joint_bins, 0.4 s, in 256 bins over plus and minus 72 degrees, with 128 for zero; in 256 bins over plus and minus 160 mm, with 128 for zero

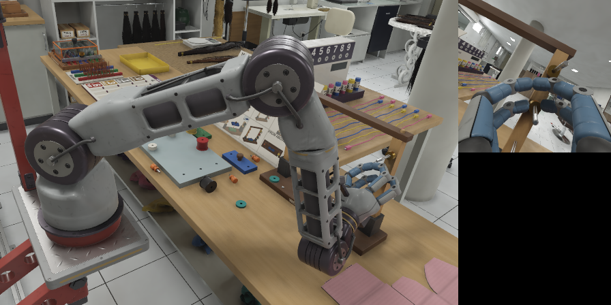R joints 46 58 107 -55 -104 71, 854 -323 206, 90 21 38, -1 -87 50, 0, tips 19 -9 131, 18 4 130, -18 16 130, -18 -16 130. Torso joints 440. Base. Camera 119 -678 648, 54 67 -51, 81 -59 8

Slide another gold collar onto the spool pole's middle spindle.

128 128 128 128 128 128 52 128 120 128 128 139 129 128 132 129 128 124 130 128 128 128 128
